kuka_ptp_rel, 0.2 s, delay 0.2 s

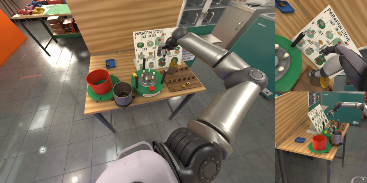R joints 132 70 54 88 -93 -60 28, 555 -375 189, 0 1 -100, 99 -17 0, 61, tips 13 3 105, 20 77 106, 5 76 106, -8 34 55. Torso joints 707. Base. Head -22 55. Camera 117 -30 561, 53 -21 -82, -38 -93 0

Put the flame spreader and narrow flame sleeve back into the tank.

PTP_REL {A1 -4.57, A2 -1.42, A3 0.34, A4 -10.77, A5 8.67, A6 2.31, A7 -13.01}
GRIP(75.9)
